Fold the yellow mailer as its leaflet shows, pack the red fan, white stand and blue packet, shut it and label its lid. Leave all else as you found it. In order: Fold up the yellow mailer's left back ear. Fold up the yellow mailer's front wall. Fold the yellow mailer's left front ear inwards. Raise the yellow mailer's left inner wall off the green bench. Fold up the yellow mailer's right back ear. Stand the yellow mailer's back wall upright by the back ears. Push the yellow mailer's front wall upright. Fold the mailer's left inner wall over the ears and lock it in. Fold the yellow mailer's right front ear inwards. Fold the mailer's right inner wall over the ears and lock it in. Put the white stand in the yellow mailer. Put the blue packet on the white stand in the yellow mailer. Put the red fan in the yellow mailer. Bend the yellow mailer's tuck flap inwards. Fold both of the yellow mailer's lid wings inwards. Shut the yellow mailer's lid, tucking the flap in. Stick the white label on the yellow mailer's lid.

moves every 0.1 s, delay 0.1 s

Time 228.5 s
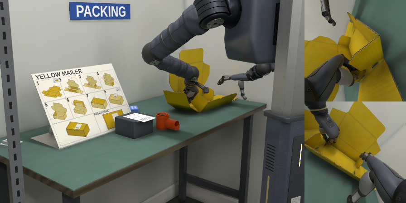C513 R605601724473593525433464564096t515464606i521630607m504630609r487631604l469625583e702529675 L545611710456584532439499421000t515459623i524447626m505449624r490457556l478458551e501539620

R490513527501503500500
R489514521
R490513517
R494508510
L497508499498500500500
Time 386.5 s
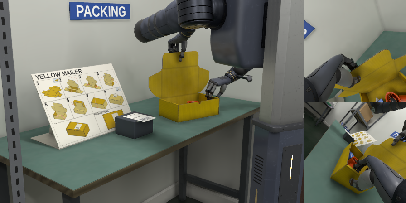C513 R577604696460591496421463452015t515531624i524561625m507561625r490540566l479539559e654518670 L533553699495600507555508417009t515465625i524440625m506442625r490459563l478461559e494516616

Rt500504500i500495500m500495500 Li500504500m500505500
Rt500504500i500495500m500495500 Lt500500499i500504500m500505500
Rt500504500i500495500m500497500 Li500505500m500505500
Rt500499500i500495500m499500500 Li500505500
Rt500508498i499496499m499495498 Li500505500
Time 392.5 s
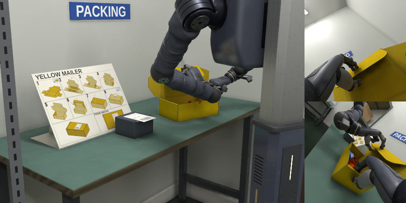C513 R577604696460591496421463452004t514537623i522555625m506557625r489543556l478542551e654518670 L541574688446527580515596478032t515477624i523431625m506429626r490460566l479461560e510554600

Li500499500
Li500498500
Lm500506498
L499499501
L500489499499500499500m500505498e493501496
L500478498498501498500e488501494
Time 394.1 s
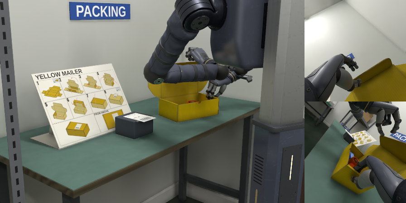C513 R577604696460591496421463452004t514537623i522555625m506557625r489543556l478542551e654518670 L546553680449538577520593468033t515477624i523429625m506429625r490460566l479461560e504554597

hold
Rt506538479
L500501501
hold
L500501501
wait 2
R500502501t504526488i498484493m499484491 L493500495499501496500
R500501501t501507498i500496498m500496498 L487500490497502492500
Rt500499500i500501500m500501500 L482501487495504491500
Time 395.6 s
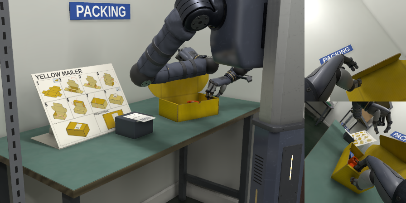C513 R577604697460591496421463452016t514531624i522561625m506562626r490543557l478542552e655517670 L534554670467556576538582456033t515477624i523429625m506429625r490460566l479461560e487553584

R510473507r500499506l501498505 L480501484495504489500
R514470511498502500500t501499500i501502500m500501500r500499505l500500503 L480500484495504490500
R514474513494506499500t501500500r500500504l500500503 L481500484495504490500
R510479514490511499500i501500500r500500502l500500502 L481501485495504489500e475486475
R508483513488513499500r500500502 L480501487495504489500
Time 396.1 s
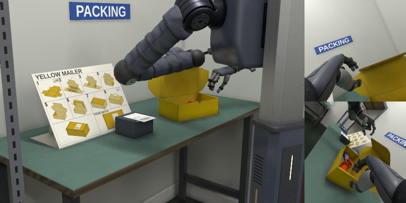C513 R583589703460591492416460462031t515524624i523570625m506570625r490541564l478540558e661509670 L523555661488569571550566445033t515477624i523429625m506429625r490460566l479461560e473548569

R507485513488513498500 L479501489495505489500
R507486512488513498500l501500501 L480502492495505489500
R506485512488514498500 L481502494495504489500
R506486512488514498500e504490500 L481502498495504490500
R506486513488513499500l500499501 L482502501495504490500
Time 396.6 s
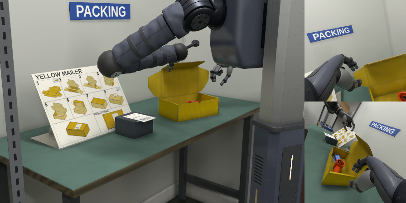C513 R586581709460590482410458491031t515524624i524570625m506570625r490541566l479540559e664505670 L514557657507575565557551435033t515477624i523429625m506429625r490460566l479461560e463538556

R506486513489513499500 L481503504495504489500
R506486512489513498500e510496496 L481504506495504489500
R506485512488513498500 L482504508495504489500
R507485512488514498500 L482504511494504489500e492482495
R507486513489514498500 L482504513495505490500e493482499
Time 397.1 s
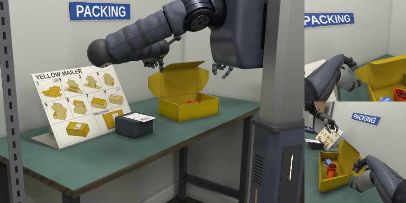C513 R589573715457586473410462523031t515524624i524570625m506570625r490541566l478539560e668501669 L505559659527578556560532427033t515477624i523429625m506429625r490460566l479461560e457528550

R505487512488513499500 L482504513495505490500
R503488512488513499500e505498498 L482505513495504489500
R501489512488513498500 L482504514495504489500
R498491512488513498500 L483505514495504489500
R494491512489513498500 L483504514495504489500
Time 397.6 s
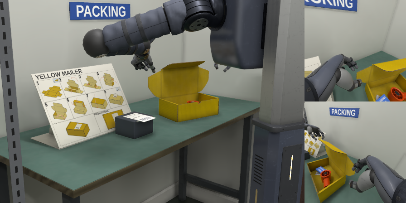C513 R591566722452580465419474553031t515524624i524570625m506570625r490541566l478539560e669498668 L496561667547575546558513419033t515477624i523429625m506429625r490460566l479461560e455521552

R491494511489513498500e497497503 L485504512495504491500
R488495512489514498500e495499503 L487503510496503493500
R487497512488514498500e489497504 L493502505498501495500
R486497512488513499500e485493505
R487498510490512499500
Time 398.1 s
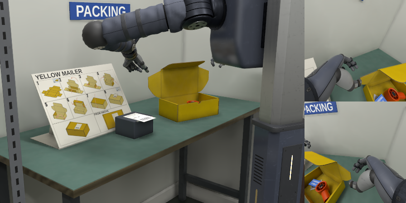C513 R584563729444573461437493577031t515524624i524570625m506570625r490541566l478539560e664495670 L491563671559570539555500416033t515477624i523429625m506429625r490460566l479461560e454517555

R488498508492510499500
R493498505495506499500
hold
hold
hold
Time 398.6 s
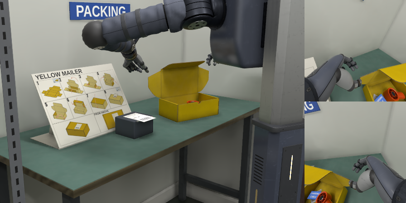C513 R581562731441571461444500583031t515524624i524570625m506570625r490541566l478539560e661494671 L491563671559571539555500416033t515477624i523429625m506429625r490460566l479461560e454517555

hold
hold
R500500498
R500500498 L500499499
hold
hold
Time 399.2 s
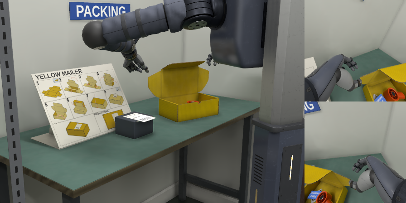C513 R581562731441571461444500583031t515524624i524570625m506570625r490541566l478539560e661493671 L491562671559571539555500416033t515477624i523429625m506429625r490460566l479461560e454517555

hold
R494507494500501500500t500503500i500498500m500498500 L507508503t500497500i500504500m500504500
R489514489500502500500t501510498i499496499m500496499l501500499 L514515506500499500500t501489498i500505499m500505498r500500499l500500499
R487518489t500502500i500498500m500498500l501500500 L516518508t500497500i500503500m500503500r500499500l500499500
R487517491t501511497i499495499m500495498r500500499l501501499 L514516509t501489498i500505499m500505499r500500499l500500499
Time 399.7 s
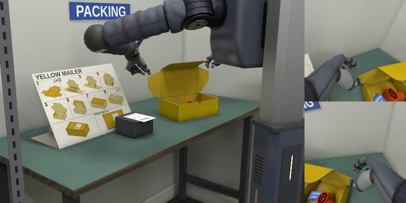C513 R577567727441571462446500584022t516530624i523567625m506567625r490541566l479539560e661496671 L495567673559571539555500417022t515470623i523433625m506433624r490460566l479461559e456521558

R487515491t499497501i500501501m500501501r500500501l500501500 L513515509t502478492i499512497m500511496r500500497l500500498
R489512493 L511512507t500504501i500499501m500499501r500500501l500500501
R494507496 L506507503r500500501
Rl500499500 Lt499517504r500500502
Rt500499500 L500500500t499506501
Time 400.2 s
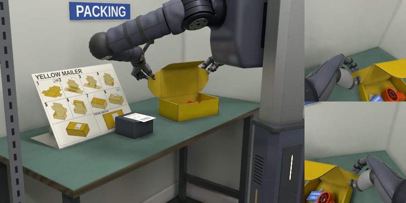C513 R572573724441571462446500584025t515527624i523567626m506568626r490541566l478539560e659499672 L500573676559571539556500417024t515472624i523434626m506434626r490460566l478461560e458526562

Lm500499500
hold
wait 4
Rt500505500i500494500m500494500 Lt500495500i500507500m500506500
hold
Rt500505500i500494500m500494500 Lt500495500i500507499m500506500
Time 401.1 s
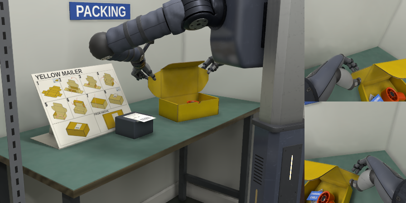C513 R573573724441571462446500584017t515531624i523562626m506562626r490541566l478539560e659499672 L500573676559571539556500417016t515470624i523439626m506438626r490460566l478461560e458526562

Rt500505500i500494500m500494500 Lt500496500i500507499m500506499
Rt500504500i500494500m500494500 Lt500496500i500506500m500506500
Rt500504500i500493499m500494499 Lt500496500i500505500m500505500
Rt500505500i500493499m500494499 Lt500495500i500506500m500505500
Rt500505500i500495500m500495500 Lt500495500m500505500
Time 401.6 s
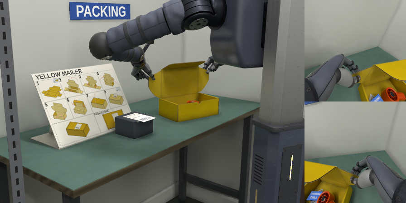C513 R573572724441571462446500584002t515537625i524554625m506554625r490541566l478539560e659499672 L500573676559571539556500417003t515464624i524446626m506446625r490460566l478461560e458526562

Rt500505500 Lt500495500m500504500
Rt501507497i499497498m500498498r500500499 Lt500496499i499504499m500501499
Rt502514494i498494497m500495496r500500497l501501498 Lt501489496i498507497m500504497r500500498l501500498
Rt502520491i498491495m499492494l501501497 Lt502482492i497511495m499508495r500500497
Ri498491496r500500497 Lt502480492i497511495m499509495r500500497l501500497
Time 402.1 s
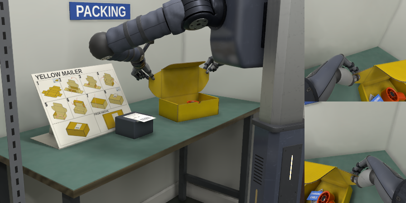C513 R573573724441571462446500584000t515539624i523552625m506552624r490541564l479539558e659499672 L500573676559571539556500417000t515462624i524449626m506448625r490460565l479461558e458526562

Ri498491496m499491496r500500497l501500498 Li497512495r500500497
Rt502518493r500500497l501500498 Lr500500497l501500497
Rr500500497l500500498 Lr500500497
Lr500500497l500500498
Rr500501497l500500498 Lr500500497l500500498
hold
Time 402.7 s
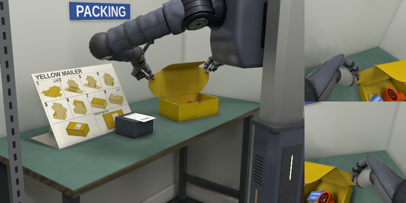C513 R572573724441571462446500584000t515539624i524552625m506552625r490541558l479540553e659499672 L500573676559571539556500417000t515462624i525449626m506449625r490460559l479460553e458526562

Rr500501497l500501498 Lr500499498l500499498
R503500497500503500500 L503500496500497500500
R506500490500508500500 L508500490500492500500
R508500484500512500500r500501499l500501499 L512500486500488500500r499499499l500499499
R507501481500513500500 L514501487500487500500e506517493
R504501481499512500500 L516501489500488500500e508517498
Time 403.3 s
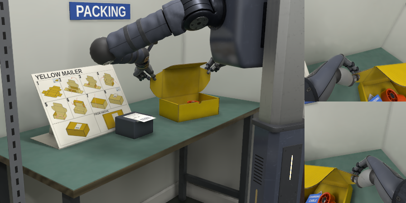C513 R576573719435571472460499592000t514539624i524551625m506553625r490542556l478541551e668497668 L503573672552571548568500427000t514462624i524450625m506448625r490459557l478459552e460533558

R501501481499512500500 L518501491500488500500t504480492i496510496r500498499e510519501
R497502479499512501500 L520502493500488500500
R494502477499511501500 L522502495500488499500
R492503477499511501500 L524503498500488499500
R490504480500511500500m500494497r500501499 L523504500500488500500i497513495m500506497
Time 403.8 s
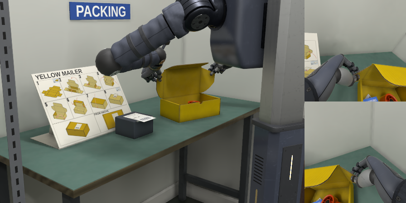C513 R577573711430571488483500599000t516538624i524554625m505550624r490542556l478541551e677501664 L510573667538571559584500445000t516462624i523447626m506450624r490457556l478459551e466543560

R489504481500511500500 L523505501500489500500t502479492m500504498
R487505481499511500500 L523505503500489499500
R485506481499510500500i497487495m500496498 L522506505499489499500
R482506481499509500500 L522507508499489499500t498478491m500503499
R483507482498506500500t498521492i497486495m500494497 L520508507499492499500t498478491m499506497e522513520
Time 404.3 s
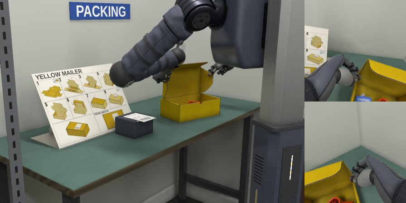C513 R574573705430571508509498600002t520537625i524558627m506550624r490543556l478542551e676507664 L518574668522570568595501469001t520464625i523445627m506451624r490457556l478459551e479554568

R488509484498501501500 L517510503
R491509488 L513510501499502499500
hold
Lm501503498
hold
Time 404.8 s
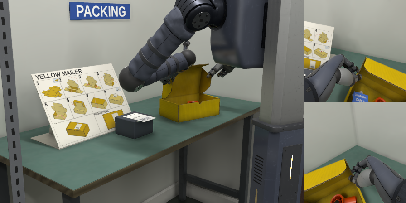C513 R573575702430571512514498599004t521536625i523560627m507551624r490543555l478541551e675509664 L521575667517570569597501474001t522465625i523443627m505453623r490457556l478459551e482556571

hold
hold
R488503493498496500500 L509505505
R486504492 L511505507m499502499
R487506490 L512507506
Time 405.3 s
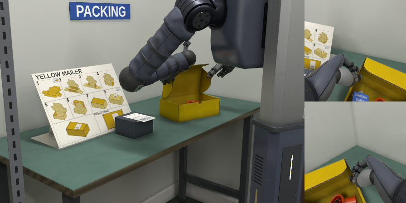C513 R573575701431571512515498599004t522536625i523560627m507551624r490543555l478541551e674509665 L521575667517570569597502475002t523465625i523443627m506453622r490457556l478459551e483557571

R489508488 L513510503t495477491m499503498
R492513486497495501500 L513514499498504499500
R494517485 L513518496
R496518486e504516494 L513521495
R497517486 L512520495
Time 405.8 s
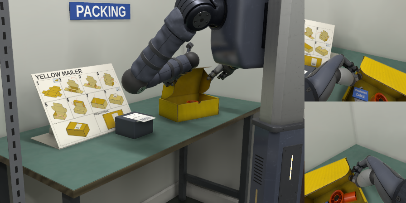C513 R574579698431571513516498599005t522537625i523563628m507550624r490543555l478541551e676514663 L524579665516570569597502475001t524464625i523440628m505456620r490457556l478459551e485559569

R495512489 L510515498
L507508501
hold
R492503496
R493504495 L506506503
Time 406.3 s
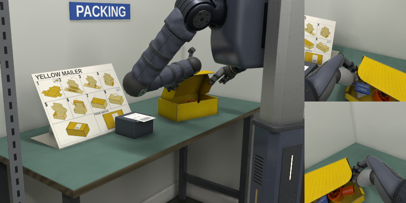C513 R575582696430571512516498599005t522536625i523563628m507549624r490543555l478541551e676516662 L526582663517570569597502475001t524464625i523440628m505456620r490457556l478459551e486560568

R494509493 L507511501
R496515490 L509517498e500501497
R497517490e502514494 L508519497e499501496
R497516492 L506518497
R499513495 L504514498499504499500
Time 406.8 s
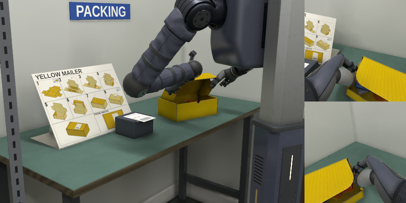C513 R576587693430571512515499599004t522536625i523563628m506547623r490543555l478541551e678521660 L527587661517570569597501474001t523464625i523440628m505456620r490457556l478459551e486561566

R499508498499495500500 L501509498499505499500
R500505500499493500500 L499506498499506499500
R500504501498493500500 L499505499499507499500
R499503500498494500500
hold
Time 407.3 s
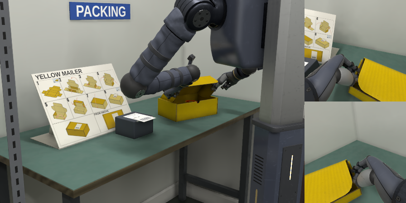C513 R578590694430571508510499600004t521536625i524562628m506547622r490543555l478541551e680520658 L526590659521570568595501470000t522464625i523441628m505456620r490457556l478459551e483560562

L503503502
Rt497523491m499498499 Lt498478492
Rt497521492i498482494m499499499 Lt498483494i498516495
R498501499499499500500t496517494i498484495m500501500 L502502501499501500500t499494498i500505499
R500500500500500500500t496514495i498485495m500502501 L500501500500500500500t500501500i500499500m500499500
Rt495512496i498486496m500503502 Lt499502500i499497500m500497500
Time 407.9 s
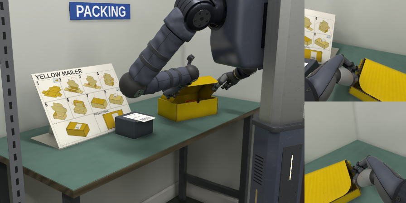C513 R578590694430571508510499599004t521536625i525562628m506547622r490543555l478542551e680520658 L526590659520570568596501470001t522465625i524441628m505456620r490457556l478459551e483560562

Rt495510496i498487496r499500500 Lt499502499i499496500m500496500
Rt496510497i498488497m500502501r499500501l501500501 L501500500t499503499i500493500m500495500
Rt496509497r500499502 L501499499t496510499i500487497m500485503r500502504l500501502
Ri498489497r500499502l501499502 L503495496t494519499i500476495m500476504r500501504l500502505
Rt496509498i499490497r500499502 L504490491t495520500i500473493m501472504r500502507l500501504
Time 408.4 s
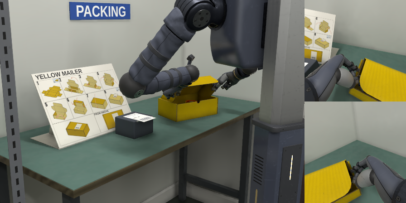C513 R578590694430571508510499599006t521534625i524560628m506550624r490542557l478541552e680520658 L526589659521570568595501470020t520474624i523434627m505443622r490459558l478459553e483560562

Rt497508498m500501500r500499502l500499502 L496487483t497511500i501486499m501480502e490494490
L486485477t498504500i501498502r500501505l501500502e481488483
Rr500500502 L481481480496503502500i501504502r500500502
Rl501500501 L482476487493507505500r500500502l500500502
L490472499490510507500i500502500l500500502
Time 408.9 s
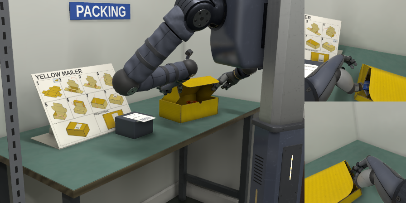C513 R578590693430571507509499600006t520534625i525559627m506551624r490541560l478540554e680520658 L521581649522573565594502467056t515489624i524417625m506419625r490460565l479460557e474553556

L499471508488511508500
L503470512488512509500e492480531
L504471513488512509500e493479533
L506474514488512508500l501501501
R500500500 L510477516488512508500
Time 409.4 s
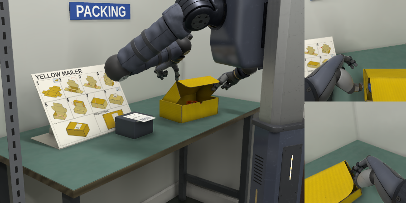C513 R578590694430571507509499600006t520534625i525559627m506551624r490542561l479540555e680520658 L521564654520589540583506444055t515489624i524418625m506419625r490460566l479461559e470543572

L517482520489512509500
L525488524489512509500
L534497528489511508500e527489549
L541504531489510508500e534489550
L544507533489510508500e540490547
